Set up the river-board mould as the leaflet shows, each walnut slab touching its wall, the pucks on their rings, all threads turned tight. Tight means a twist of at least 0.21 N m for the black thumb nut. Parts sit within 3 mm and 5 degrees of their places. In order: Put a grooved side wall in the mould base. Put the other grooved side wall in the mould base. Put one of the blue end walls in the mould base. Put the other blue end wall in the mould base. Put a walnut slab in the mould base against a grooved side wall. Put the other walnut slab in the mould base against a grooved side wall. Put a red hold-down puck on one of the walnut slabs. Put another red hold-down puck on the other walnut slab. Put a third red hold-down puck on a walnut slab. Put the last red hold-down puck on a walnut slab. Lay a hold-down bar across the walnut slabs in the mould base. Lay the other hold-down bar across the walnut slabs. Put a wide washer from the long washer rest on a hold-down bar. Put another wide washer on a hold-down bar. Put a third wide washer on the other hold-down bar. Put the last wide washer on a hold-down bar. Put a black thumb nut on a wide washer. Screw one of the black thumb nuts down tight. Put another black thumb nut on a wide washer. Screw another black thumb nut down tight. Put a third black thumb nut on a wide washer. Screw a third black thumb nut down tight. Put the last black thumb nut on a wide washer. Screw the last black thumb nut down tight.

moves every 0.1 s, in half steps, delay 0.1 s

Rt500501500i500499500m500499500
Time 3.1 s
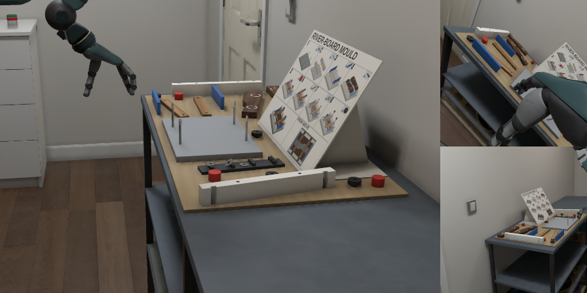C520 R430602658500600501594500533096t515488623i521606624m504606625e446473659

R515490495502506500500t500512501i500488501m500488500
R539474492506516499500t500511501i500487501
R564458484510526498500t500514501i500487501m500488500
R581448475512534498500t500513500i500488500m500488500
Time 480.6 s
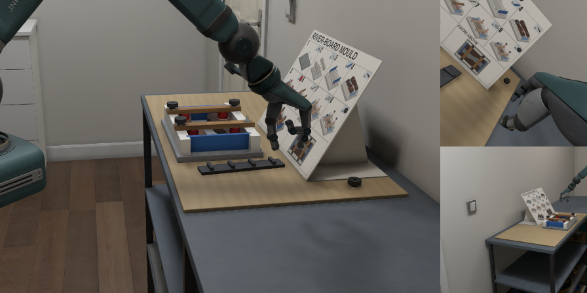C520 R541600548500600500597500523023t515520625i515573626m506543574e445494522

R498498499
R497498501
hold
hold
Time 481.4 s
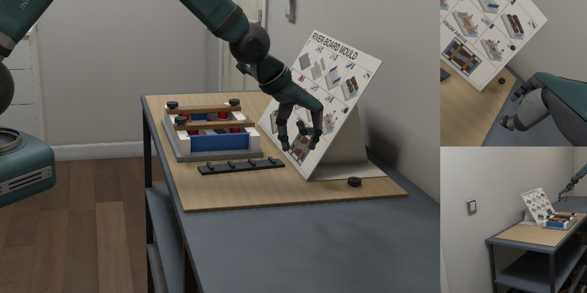C520 R546599548500600500598500520023t514520625i515573626m506543574e449494524

R586464539500496500500
R590464543t501500500
R590472543500496500500
R583504540
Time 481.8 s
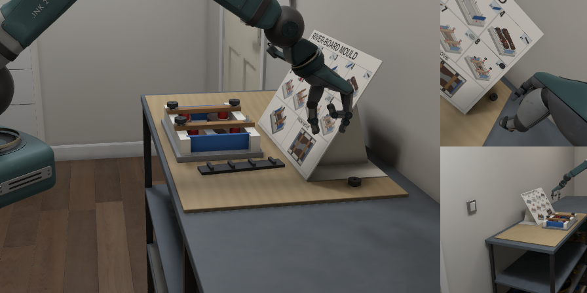C520 R563592555500600500597500523026t515519625i515575626m506544574e457502527

R572540536501498498500
R546574525
R521592513
R505582504
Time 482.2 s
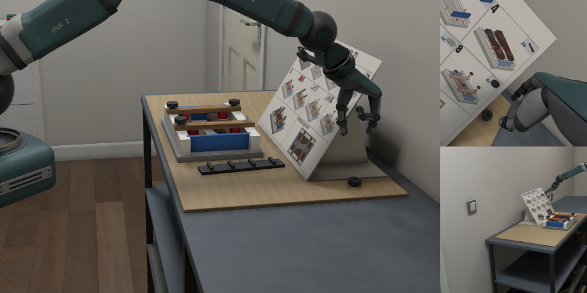C520 R577598562499600500597501524026t515519625i515575626m506544574e469517531

R500562500
R500534500
hold
hold
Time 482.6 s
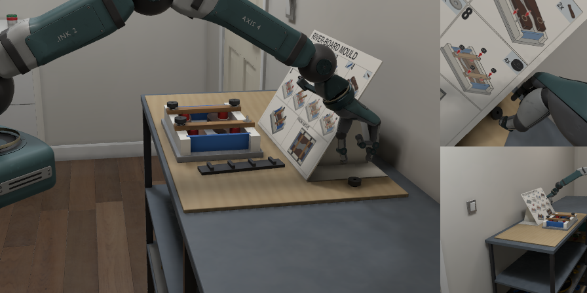C520 R578611563500600500597500524026t515519625i515575626m506544574e473523532

hold
hold
R500524500498498499500
R499548502
R501554503
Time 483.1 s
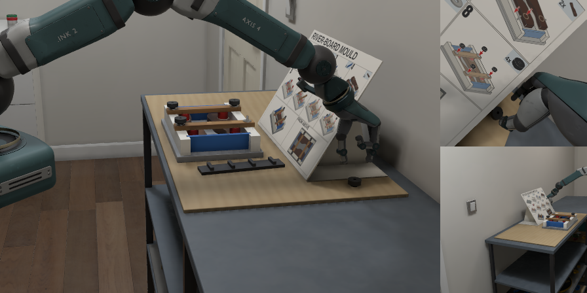C520 R578613563500600500597500525026t515519625i515575626m506544574e473523532

R501542503
R500534500
R500530500
R500518500
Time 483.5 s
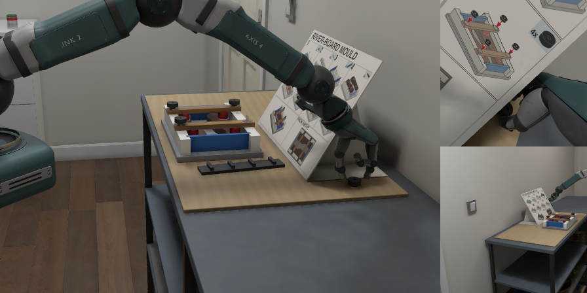C520 R578623563500600500597500525026t515519625i515575626m506544574e476528533

R500506500
hold
Rt500506500i500493500
hold
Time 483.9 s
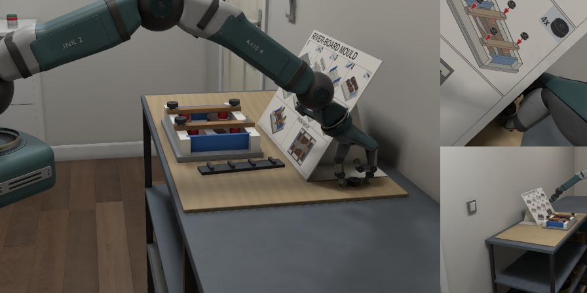C520 R578625563500600500597500525026t515519625i515575626m506544574e476530533

Ri500493500
Rt500505500i501492500
Rt500505500i501492499
Rt500505500i501491499
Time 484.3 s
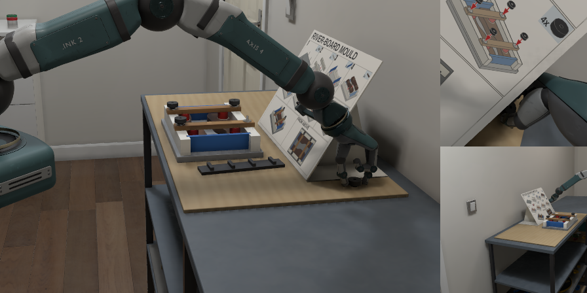C520 R578625563500600500597500525017t515525625i515570626m506543574e476529533

Rt500501500i500495499
Rt500504498i500492498
Rt500508497i501489497m500500497
Rt500509498
